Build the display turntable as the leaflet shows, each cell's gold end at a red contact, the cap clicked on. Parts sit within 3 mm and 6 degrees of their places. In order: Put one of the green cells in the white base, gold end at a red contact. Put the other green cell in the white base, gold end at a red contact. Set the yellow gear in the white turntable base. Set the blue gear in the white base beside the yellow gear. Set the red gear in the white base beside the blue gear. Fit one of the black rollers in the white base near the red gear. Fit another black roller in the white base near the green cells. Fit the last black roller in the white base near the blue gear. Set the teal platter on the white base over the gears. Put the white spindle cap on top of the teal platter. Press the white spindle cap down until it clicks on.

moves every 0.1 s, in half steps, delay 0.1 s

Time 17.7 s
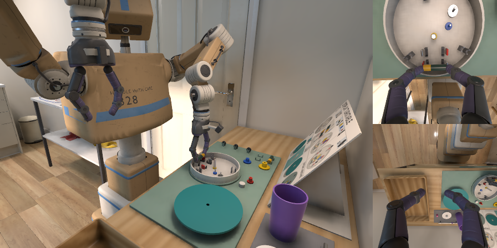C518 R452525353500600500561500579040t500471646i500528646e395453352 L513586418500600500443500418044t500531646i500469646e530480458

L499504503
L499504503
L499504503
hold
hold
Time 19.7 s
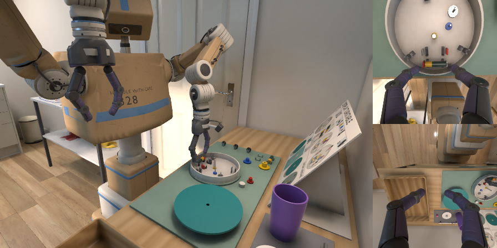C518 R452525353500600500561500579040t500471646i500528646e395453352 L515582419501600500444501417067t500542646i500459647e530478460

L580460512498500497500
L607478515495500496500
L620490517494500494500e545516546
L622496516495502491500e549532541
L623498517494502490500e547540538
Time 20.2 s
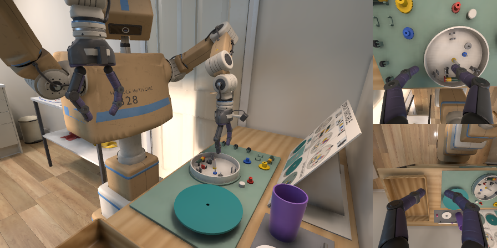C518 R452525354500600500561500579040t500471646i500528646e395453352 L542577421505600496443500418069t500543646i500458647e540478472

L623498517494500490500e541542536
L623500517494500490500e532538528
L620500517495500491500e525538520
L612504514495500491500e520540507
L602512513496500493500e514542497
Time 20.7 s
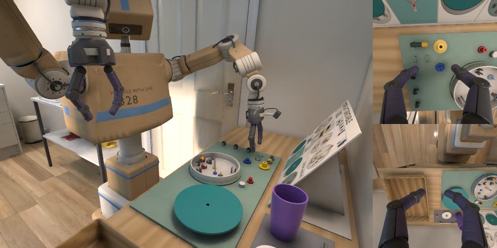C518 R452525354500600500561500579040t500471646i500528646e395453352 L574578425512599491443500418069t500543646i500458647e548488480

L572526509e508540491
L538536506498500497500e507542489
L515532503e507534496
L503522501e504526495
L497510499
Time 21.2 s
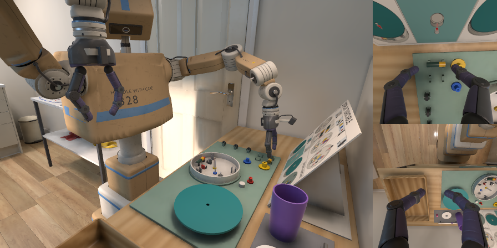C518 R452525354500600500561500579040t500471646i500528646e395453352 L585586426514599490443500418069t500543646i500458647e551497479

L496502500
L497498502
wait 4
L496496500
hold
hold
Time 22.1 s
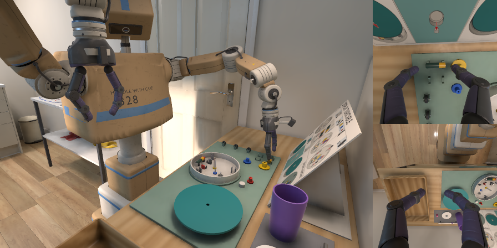C518 R452525354500600500561500579040t500471646i500528646e395453352 L585586426514599490443500418069t500543646i500458647e551497479

hold
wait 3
L498506501t500495500i500505500
L498514501499502498500
L497520502t500495500i500505500
L497520502t500495500i500505500
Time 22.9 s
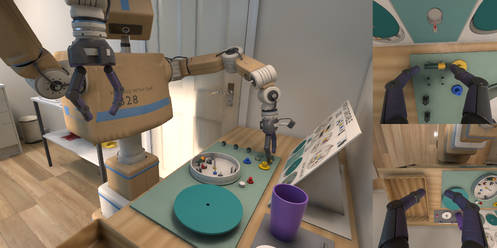C518 R452525354500600500561500579040t500471646i500528646e395453352 L585589426514598490442500418059t500538646i500462647e551499479

L499516503t500495500i500505500
L499508503t500495500i500505500
Lt500495500i500505500
Lt500495500i500505500
L498498501t500495500i500505500
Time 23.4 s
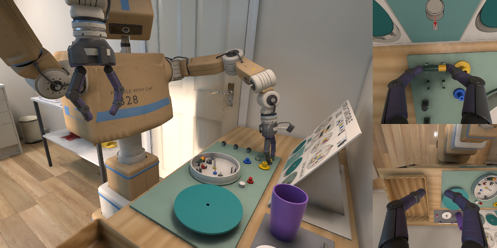C518 R452525354500600500561500579040t500471646i500528646e395453352 L585591426514598490442500418047t500531646i500468647e551501478

Lt500499500i500503500
Lt500496499i500508498
Lt500492498i500513497
Lt500491498i500514497
Lt500490498i500514497
L497496502
L497488502
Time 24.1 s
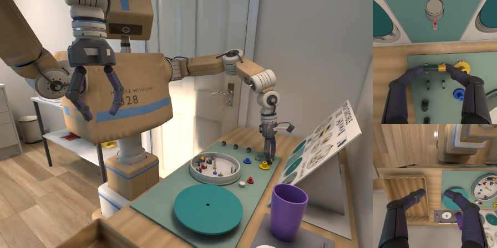C518 R452525354500600500561500579040t500471646i500528646e395453352 L585591426514598490442500418045t500530646i500469646e551501478

L497476502i500514497
L495454503
L487438501
L450438494
L409454485
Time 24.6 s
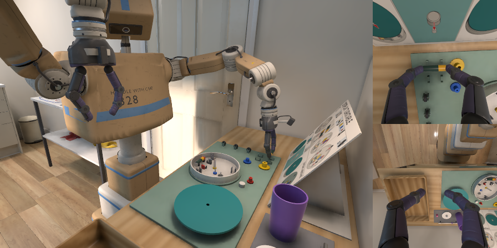C518 R452525354500600500561500579040t500471646i500528646e395453352 L583581425515598489442500418045t500530646i500469646e550493481

L388472481
L378486480
L373496480
L375498479e477490456
L375498479e465478446
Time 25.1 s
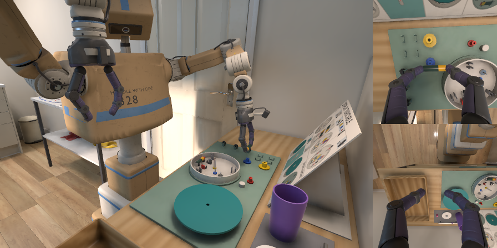C518 R452525354500600500561500579040t500471646i500528646e395453352 L552577420515598489442500418044t500530646i500469646e547489476

L375500479501500502500e459480441
L384506483e459492441
L396510483e463506443
L427524489e474518455
L456534495
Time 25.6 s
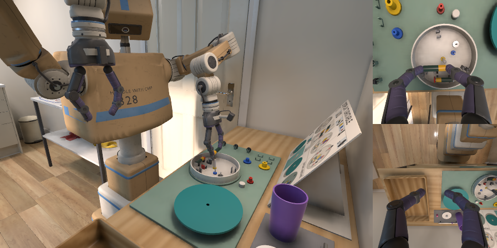C518 R452525353500600500561500579040t500471646i500528646e395453352 L523579415515598490442501418044t500530646i500469646e537487461

L479532500
L494524501
L499512503
hold
hold
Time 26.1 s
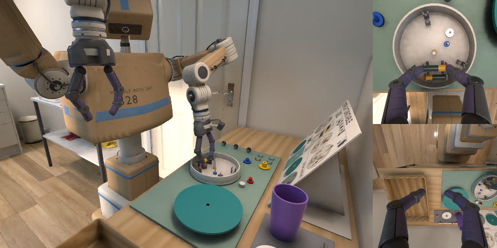C518 R452525354500600500561500579040t500471646i500528646e395453352 L519585414515598490442500418044t500530646i500469646e536491459

hold
hold
L502496503
hold
L500498504
hold
L499498503
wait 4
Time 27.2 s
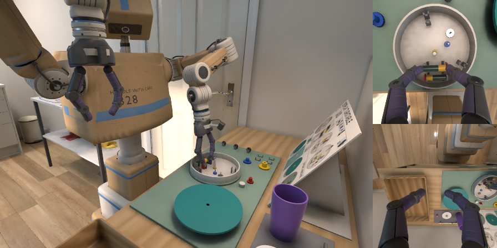C518 R452525354500600500561500579040t500471646i500528646e395453352 L519585414515598490442500418044t500530646i500469646e537491459

hold
L499498503
L498500501
L498502501
L498504501
L499504503
L499504503
L499502503
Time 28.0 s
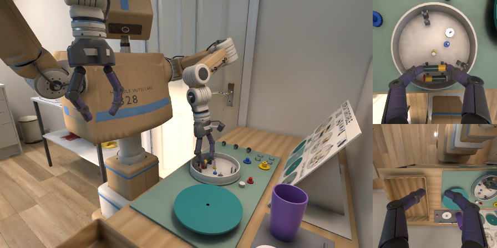C518 R452525354500600500561500579040t500471646i500528646e395453352 L519587414515598490442500418044t500530646i500469646e536492458

L499500503
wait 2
Lt500495499i500507499
Lt500501500i500501500
Lt500502500i500498500
Lt500504500i500496500
Lt500504500i500495500
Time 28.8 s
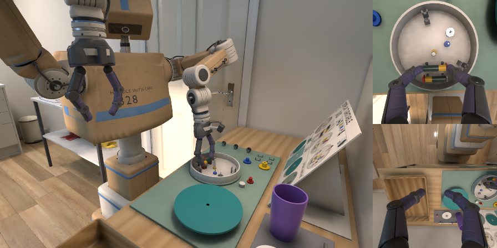C518 R452525353500600500561500579040t500471646i500528646e395453352 L519587414515598490442500418049t500533646i500467647e536492458

Lt500504500i500497500
hold
hold
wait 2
L499486503t500495500i500505500
L502474503
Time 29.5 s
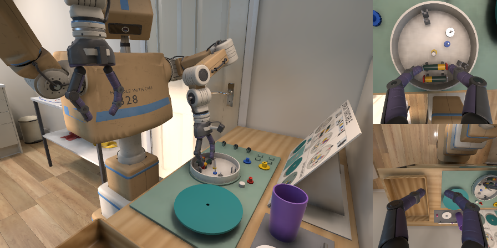C518 R452525353500600500561500579040t500471646i500528646e395453352 L519587414515598490442500418055t500536646i500465647e536492458

L518458503t500495500i500505500
L539450503t500495500i500505500
L574458504t500496499i500505499
L603476503t500497500i500503500
L618490504t500496499i500505499
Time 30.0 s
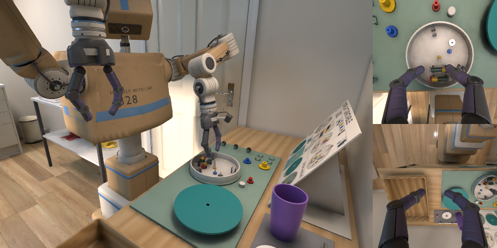C518 R452525354500600500561500579040t500471646i500528646e395453352 L530577414514598490442500418040t500529646i500472646e541486467

L620494505500500500500t500500501i500501500
L619498506i500499500
L618500504t500501500
L609504505i500499501
L594510504
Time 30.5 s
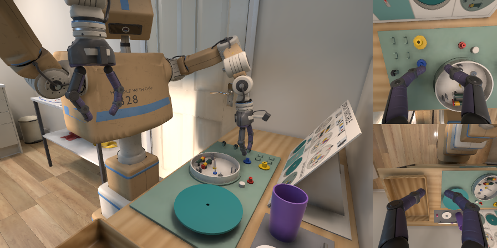C518 R452525354500600500561500579040t500471646i500528646e395453352 L562577414513599490442500418039t500528646i500473646e545490472

L564524503
L536534502
L513530502
L504522502
hold
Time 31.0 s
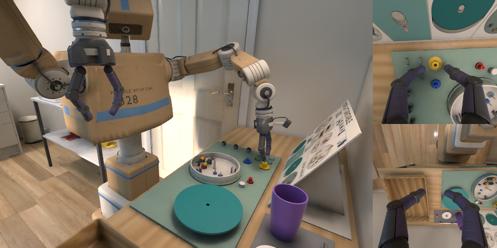C518 R452525354500600500561500579040t500471646i500528646e395453352 L575584415514599490442500418038t500528646i500473647e546496470

L497502502
hold
hold
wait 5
L498504501t500496500i500506499
L498514501
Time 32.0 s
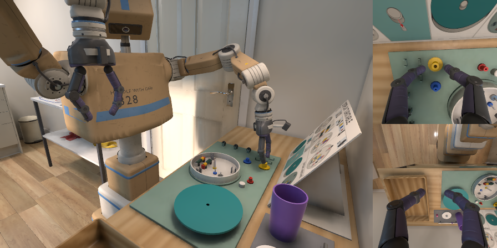C518 R452525354500600500561500579040t500471646i500528646e395453352 L575585415514598490442500418038t500528646i500473647e546497469

L497520502t500496500
L498520504498498501500t500496500i500505500
L498516504t500496500i500504500
L499508503t500496500i500504500
Lt500496500i500504500
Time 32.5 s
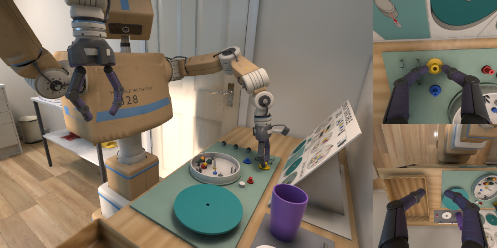C518 R452525354500600500561500579040t500471646i500528646e395453352 L574591414514599490443499418024t500521646i500480646e546500469

Lt500496500i500504500
Lt500496500i500504500
Lt500496500i500504500
Lt500496500i500504500
Lt500499500i500502500
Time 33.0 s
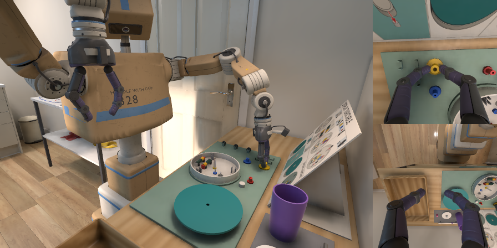C518 R452525354500600500561500579040t500471646i500528646e395453352 L574591414514599490443499418015t500516646i500485647e546500469

Lt500496498i500507497
Lt500493497i500512495
Lt500492497i500513495
L498490501t500492497
L498478501
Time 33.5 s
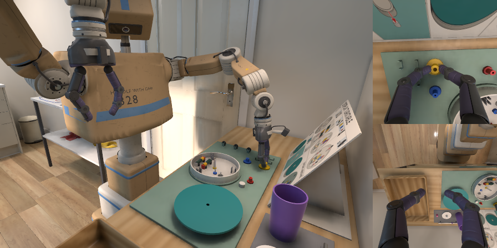C518 R452525354500600500561500579040t500471646i500528646e395453352 L574591414514599490443499418012t500515646i500487646e546499469

L498458504500502500500
L493442504500504500500
L468434500500508500500
L435436496500512500500
L408454493502516499500
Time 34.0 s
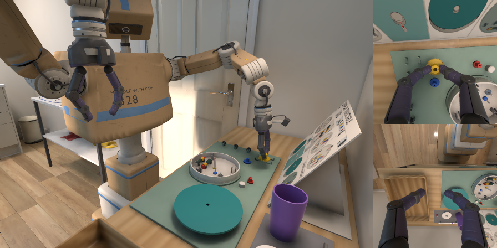C518 R452525354500600500561500579040t500471646i500528646e395453352 L570578414514598489439499420012t500515646i500487646e545490472

L391476491502518499500
L380490488501520502500e482480485
L383496489501518502500e478482478
L391500491501516502500
L404502493501512502500
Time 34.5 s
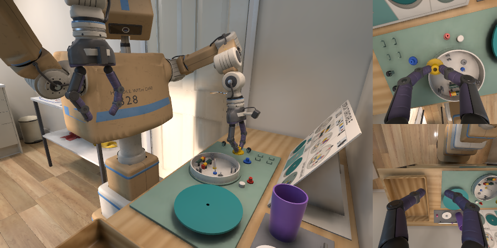C518 R452525354500600500561500579040t500471646i500528646e395453352 L541573411513598487427500431012t500515646i500487646e541484469

L423504494501508502500
L442508496501506502500
L468512500
L488514502
L498508504498500501500
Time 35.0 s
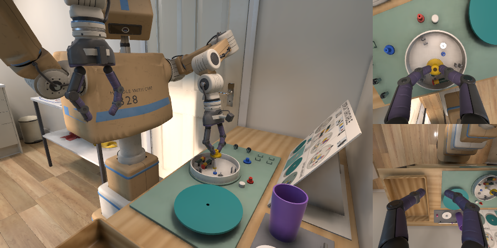C518 R452525353500600500561500579040t500471646i500528646e395453352 L526576409511599487423501436012t500515646i500487646e537485463

L499502503
hold
hold
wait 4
L502500503
L502502503
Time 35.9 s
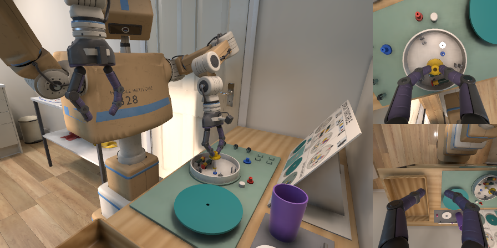C518 R452525354500600500561500579040t500471646i500528646e395453352 L526577409511599487423500436012t500515646i500487646e538486463

L502504503
L500504504
L499506503
L499508503
L499510503
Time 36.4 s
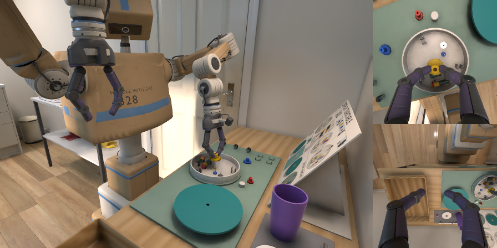C518 R452525354500600500561500579040t500471646i500528646e395453352 L526579409511599487423500436012t500515646i500487646e538487463

L499510503
L499508503
L499508503
L499508503
L499508503
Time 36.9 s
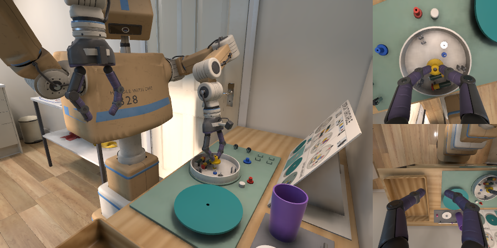C518 R452525354500600500561500579040t500471646i500528646e395453352 L526583409511599487423500436012t500515646i500487646e538489462

L499508503
L499510503
L499510503
L499510503
L499508503
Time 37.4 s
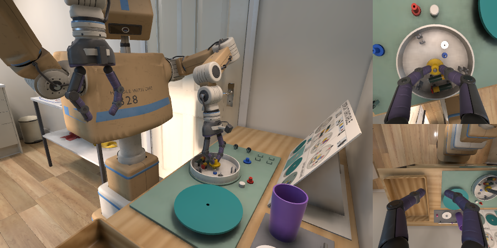C518 R452525353500600500561500579040t500471646i500528646e395453352 L526586409511599487423500436012t500515646i500487646e539491462

L499508503
L499508503
L499506503
L499502503
hold
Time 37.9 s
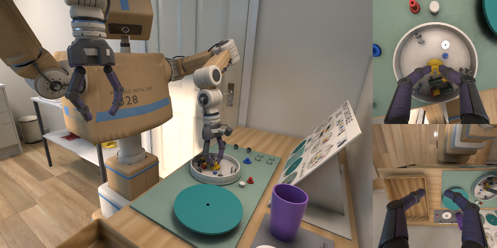C518 R452525354500600500561500579040t500471646i500528646e395453352 L526588409511599487423500436012t500515646i500487646e539493461

hold
Lt500496499i500506498
L499496503t500500501i500501500
Lt500502500i500498500
L499494503t500504500i500496500
L499492503t500510499i500489500
L499486503t500510500i500489500
L499478503t500506500i500492500
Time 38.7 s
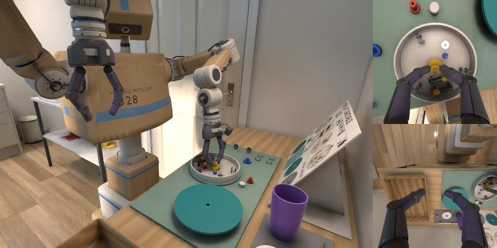C518 R452525353500600500561500579040t500471646i500528646e395453352 L526587409511599487423500436025t500522646i500480646e539492461

L503468505
L521460513
L545458523
L570470534
L588484542
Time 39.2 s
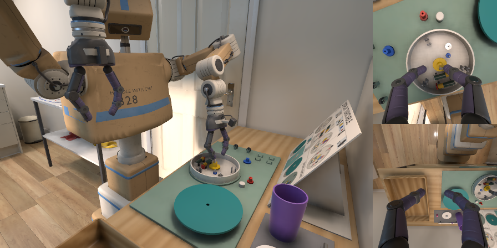C518 R452525354500600500561500579040t500471646i500528646e395453352 L535578413511599487423500436035t500526646i500475646e542486470

L597494544
L595500545
L583506540
L570514534
L542526522
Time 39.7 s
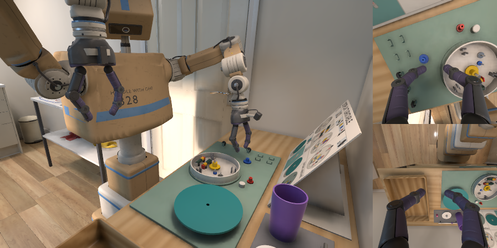C518 R452525354500600500561500579040t500471646i500528646e395453352 L557578423510599487423499436035t500526646i500475646e550488483

L520534511
L507528505
L501516502
L497506502
L497500502
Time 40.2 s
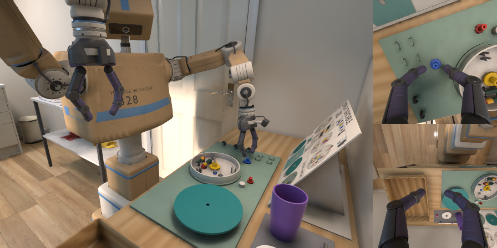C518 R452525354500600500561500579040t500471646i500528646e395453352 L561585425511599487423500436035t500526646i500475646e551492483

hold
hold
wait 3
L498506501t500495500i500505500
L498514501
L498520501t500495500
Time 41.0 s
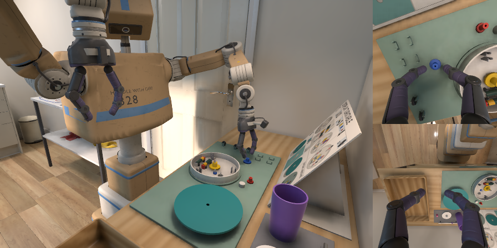C518 R452525354500600500561500579040t500471646i500528646e395453352 L561588424511599487423500436027t500522646i500478646e551493483

L498522501t500495500i500505500
L498516501t500495500i500504500
L498508501499500498500t500495500i500504500
Lt500495500i500505500
Lt500495500
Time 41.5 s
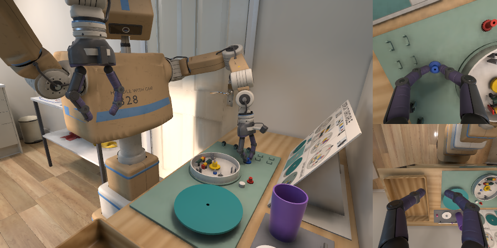C518 R452525354500600500561500579040t500471646i500528646e395453352 L561591424512598487423500436016t500515646i500483646e552496482

Lt500495500i500505500
Lt500495500i500505500
Lt500498499i500504499
Lt500495497i500509496
Lt500492496i500514494
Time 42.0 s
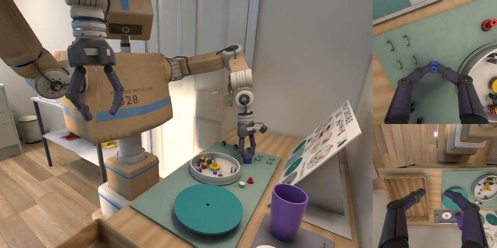C518 R452525354500600500561500579040t500471646i500528646e395453352 L561591424512598487423500436010t500513646i500486647e552496482

Li500512494
Lt500491497i500512495
L499488503t500493497i500510496
L497476502t500495498i500506498e495482499
L493454500500502500500t500496499i500505499
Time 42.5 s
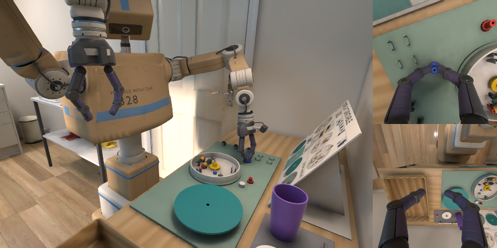C518 R452525354500600500561500579040t500471646i500528646e395453352 L561589424511598486423500436009t500512646i500487646e551494482

L487438494500506500500
L456440472500512500500
L423454450500518500500
L404476437500520500500
L397490432501522502500
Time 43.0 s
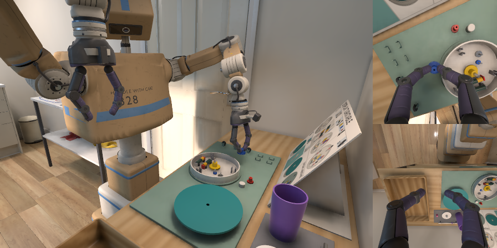C518 R452525354500600500561500579040t500471646i500528646e395453352 L547577415510598485416500446010t500512646i500486647e545486475

L401500437501520502500
L410504443500516500500
L432512458500512500500
L451520471498508501500
L476522486
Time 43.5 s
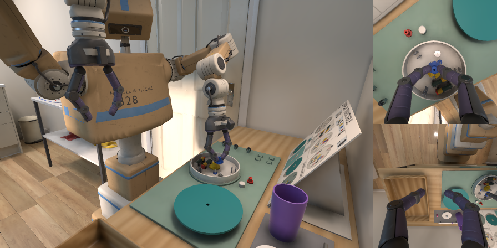C518 R452525353500600500561500579040t500471646i500528646e395453352 L526580401508599485410500457010t500512646i500486647e536488459

L492520498
L500510504
L500502504
hold
hold
hold
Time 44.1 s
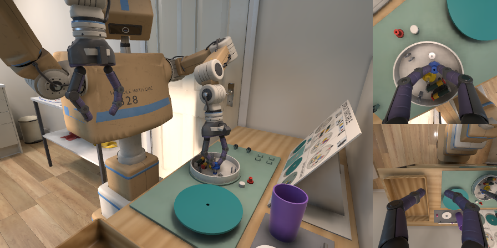C518 R452525353500600500561500579040t500471646i500528646e395453352 L525583400507598484409500458010t500512646i500486647e536491458

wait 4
L498500501
L498502501
L498504501
L499504503
L499504503
L499506503
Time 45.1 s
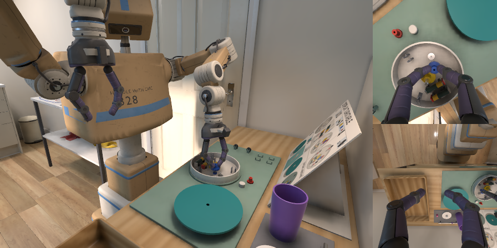C518 R452525353500600500561500579040t500471646i500528646e395453352 L525584400507598484409500458010t500512646i500486647e535492458

L499506503
L499508503
L499506503
L499506503
L499506503
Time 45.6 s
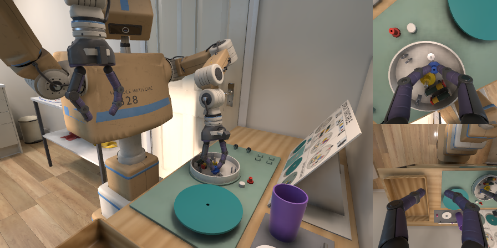C518 R452525354500600500561500579040t500471646i500528646e395453352 L525587400507598484409500458010t500512646i500486647e536493457

L499506503
hold
hold
hold
L499496503t500498499i500504499
Lt500500499i500501500
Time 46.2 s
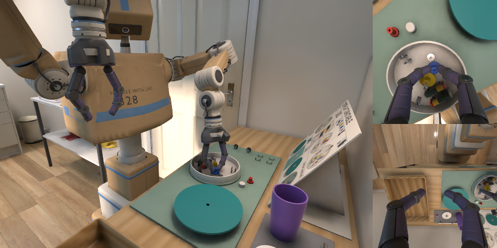C518 R452525354500600500561500579040t500471646i500528646e395453352 L525588400507598484409500458010t500512646i500485647e536494457

L499494503t500502500i500498500
Lt500504500i500496500
L499492503t500512500i500490499
L502488503t500512500i500489499
L504480502i500494500
